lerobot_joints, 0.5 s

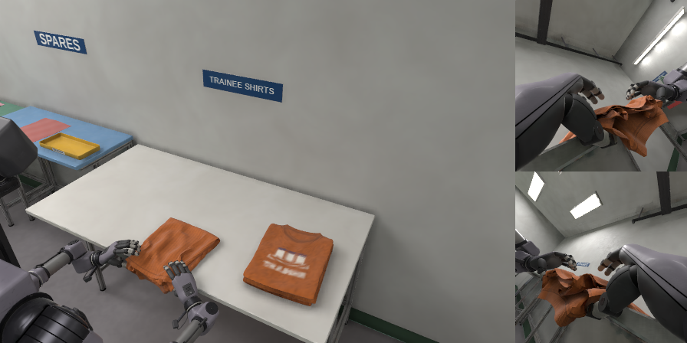R joints 15 10 68 123 -68 -106, 551 -84 814, 48 82 -32, 16 27 95, 70, tips 15 4 125, 24 89 126, 5 89 125, -15 89 122, -37 88 109. L joints 22 11 57 122 -76 -106, 561 96 816, 39 -87 -32, -13 29 -95, 69, tips 15 -5 125, 24 -89 126, 5 -89 125, -15 -89 122, -37 -88 109. Torso joints 397. Base. Camera -204 -763 1900, 78 34 -53, 41 -91 2
{"right_j1.pos": 15.1, "right_j2.pos": 9.7, "right_j3.pos": 68.0, "right_j4.pos": 122.7, "right_j5.pos": -67.5, "right_j6.pos": -105.9, "right_grip.pos": 72, "right_thumb_x.pos": 15.0, "right_thumb_y.pos": 4.2, "right_thumb_z.pos": 124.7, "right_index_x.pos": 24.3, "right_index_y.pos": 88.6, "right_index_z.pos": 125.5, "right_middle_x.pos": 5.0, "right_middle_y.pos": 88.9, "right_middle_z.pos": 125.2, "right_ring_x.pos": -14.5, "right_ring_y.pos": 89.0, "right_ring_z.pos": 121.7, "right_little_x.pos": -36.7, "right_little_y.pos": 88.0, "right_little_z.pos": 109.4, "left_j1.pos": 22.3, "left_j2.pos": 11.0, "left_j3.pos": 57.4, "left_j4.pos": 122.3, "left_j5.pos": -76.4, "left_j6.pos": -105.6, "left_grip.pos": 72, "left_thumb_x.pos": 14.9, "left_thumb_y.pos": -4.5, "left_thumb_z.pos": 124.6, "left_index_x.pos": 24.3, "left_index_y.pos": -88.6, "left_index_z.pos": 125.5, "left_middle_x.pos": 5.0, "left_middle_y.pos": -89.2, "left_middle_z.pos": 125.4, "left_ring_x.pos": -14.5, "left_ring_y.pos": -89.0, "left_ring_z.pos": 121.8, "left_little_x.pos": -36.6, "left_little_y.pos": -87.8, "left_little_z.pos": 109.0, "t1.pos": 396.7, "forward.pos": 0.0, "left.pos": 0.0, "turn_left.pos": 0.0}

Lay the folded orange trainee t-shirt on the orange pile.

{"right_j1.pos": 14.5, "right_j2.pos": 8.4, "right_j3.pos": 70.0, "right_j4.pos": 121.2, "right_j5.pos": -66.3, "right_j6.pos": -104.9, "right_grip.pos": 69, "right_thumb_x.pos": 15.1, "right_thumb_y.pos": 5.6, "right_thumb_z.pos": 124.3, "right_index_x.pos": 24.2, "right_index_y.pos": 86.9, "right_index_z.pos": 125.4, "right_middle_x.pos": 5.0, "right_middle_y.pos": 87.3, "right_middle_z.pos": 125.2, "right_ring_x.pos": -14.6, "right_ring_y.pos": 87.0, "right_ring_z.pos": 121.7, "right_little_x.pos": -36.7, "right_little_y.pos": 87.2, "right_little_z.pos": 109.4, "left_j1.pos": 21.5, "left_j2.pos": 10.4, "left_j3.pos": 59.4, "left_j4.pos": 121.6, "left_j5.pos": -75.4, "left_j6.pos": -104.8, "left_grip.pos": 66, "left_thumb_x.pos": 14.8, "left_thumb_y.pos": -11.0, "left_thumb_z.pos": 124.6, "left_index_x.pos": 24.3, "left_index_y.pos": -85.7, "left_index_z.pos": 125.5, "left_middle_x.pos": 5.0, "left_middle_y.pos": -88.4, "left_middle_z.pos": 125.4, "left_ring_x.pos": -14.4, "left_ring_y.pos": -83.3, "left_ring_z.pos": 121.8, "left_little_x.pos": -36.2, "left_little_y.pos": -83.9, "left_little_z.pos": 109.7, "t1.pos": 396.7, "forward.pos": 0.0, "left.pos": 0.0, "turn_left.pos": 0.0}
